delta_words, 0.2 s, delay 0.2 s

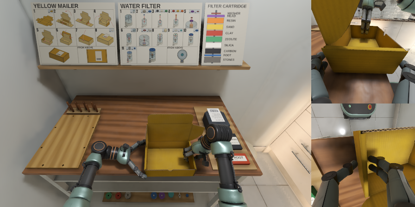R 175 655 337, -27 96 8, -96 -27 1, 24, tips 0 -21 145, 12 20 146, -12 20 147. L -44 667 342, 96 27 0, 0 1 -100, 126, tips 0 90 135, 12 -89 137, -12 -89 137. Base. Head 0 41. Camera 1563, 0 66 75, 100 0 0

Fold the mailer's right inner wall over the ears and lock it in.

R right 8 up 34 away 4 tipaway 2 cw 1 tipleft 24 open 1t500500500i500500500m500500500 L right 2 up 3 tipaway 0t500492506i500508506m500507505 B500500500
